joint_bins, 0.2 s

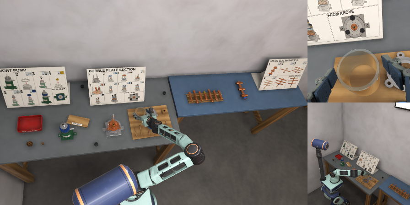R joints 83 62 60 124 32 -14 81, 558 -167 77, 72 16 -68, 20 -98 -1, 94. Torso joints 354. Base. Camera -142 161 1598, 44 -25 -86, -20 -96 18

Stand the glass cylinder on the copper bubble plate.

128 129 128 128 127 127 128 174 128 128 128 128
